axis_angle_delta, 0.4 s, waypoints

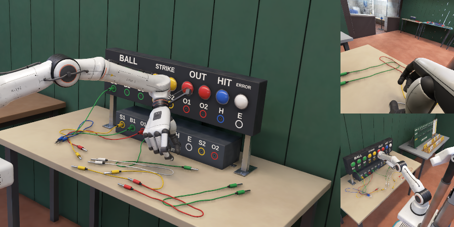R 675 -398 79, 12 -41 -90, -95 -30 1, 32, tips 22 30 160, 22 104 161, 8 62 106, -14 57 94, -30 55 85. Base. Camera -639 -1308 755, 77 56 -30, 60 -80 7

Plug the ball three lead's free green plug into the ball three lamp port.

position: 4.5 -0.4 -2.6; rotation: -0.18 -0.22 0.96 16.3; gripper: 2.6; thumb: 0.0 0.2 -0.2; index: 0.0 -0.3 -0.3; middle: 0.1 0.0 0.0; ring: -0.1 0.0 0.0; little: 0.1 0.0 0.0
base: 0.0 0.0 0.0
